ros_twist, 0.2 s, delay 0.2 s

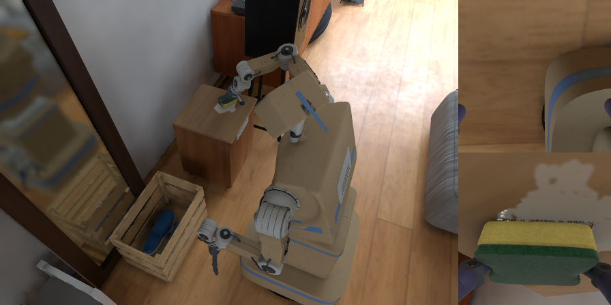R 591 -456 502, 49 -30 -82, 52 86 0, 74, tips 0 -45 146, 0 45 147. L 285 280 279, -25 0 -97, 0 -100 0, 126, tips 0 75 146, 0 -74 147. Camera 7 734 1658, 28 -57 -77, -91 -41 -3

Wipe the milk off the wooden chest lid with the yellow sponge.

right_twist: {linear: {x: -0.105, y: 0.095, z: 0.000}, angular: {x: 0.00, y: 0.00, z: 0.00}}
right_gripper: {position: 0.059}
right_thumb: {thumb_x: 0.000, thumb_y: 0.000, thumb_z: 0.000}
right_index: {index_x: 0.000, index_y: 0.000, index_z: 0.000}
left_twist: {linear: {x: 0.000, y: 0.000, z: 0.000}, angular: {x: 0.00, y: 0.00, z: 0.00}}
left_gripper: {position: 0.126}
left_thumb: {thumb_x: 0.000, thumb_y: 0.000, thumb_z: 0.000}
left_index: {index_x: 0.000, index_y: 0.000, index_z: 0.000}
